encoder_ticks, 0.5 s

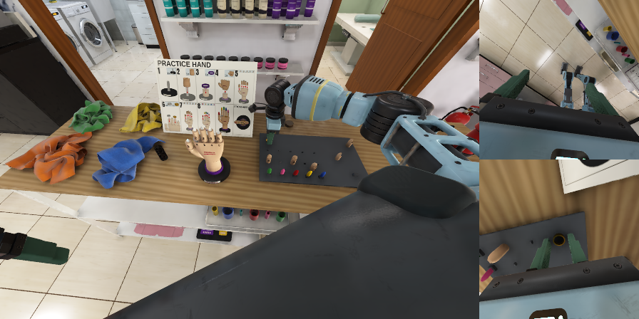R joints 103 45 -87 72 83 -81 -35, 594 -358 827, 0 0 -100, 88 -48 0, 34. L joints 125 66 -77 139 -72 101 -105, 327 263 1032, 0 0 -100, 0 -100 0, 110. Torso joints 412. Base. Head -24 51. Camera 181 -31 1312, 57 -26 -78, -41 -91 0
3217,2565,1061,2867,2993,1122,1655,34,3469,2803,1167,3627,1229,3193,848,110,412,0,0,2048,1774,2629

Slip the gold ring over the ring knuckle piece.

3212,2563,1061,2864,2990,1128,1654,0,3469,2803,1166,3627,1229,3193,848,110,412,0,0,2048,1773,2629
